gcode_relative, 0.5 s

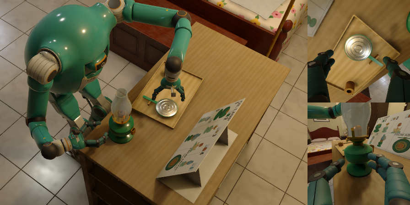R 373 -246 893, 44 89 -6, 90 -44 0, 56, tips 0 -43 146, 12 29 147, -12 32 147. L 515 75 911, 0 1 -100, -78 -63 -1, 119, tips 0 69 146, 12 -68 147, -12 -67 147. Base. Camera 951 -858 2282, -28 51 -81, 82 56 7

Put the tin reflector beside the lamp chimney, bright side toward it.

T1 G91 G1 X0.0 Y0.0 Z0.0 A0.0 B0.0 C0.0 S26.8
T1 M100 (thumb) 0.0 14.7 0.1
T1 M100 (index) 0.0 -5.3 -0.5
T1 M100 (middle) 0.0 -7.1 -0.4
T2 G91 G1 X0.6 Y0.8 Z-6.9 A0.5 B0.4 C0.0 S119.4
